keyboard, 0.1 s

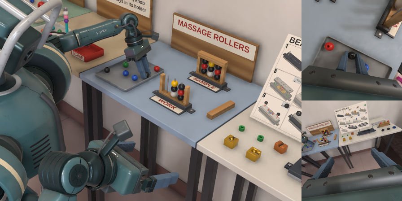R 22 547 619, 65 42 63, 69 0 -72, 110. L 15 801 1409, 34 92 -20, -47 -2 -88, 22. Base. Camera 820, 2 55 84, 100 -4 0

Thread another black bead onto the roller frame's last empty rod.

L> r9 x22
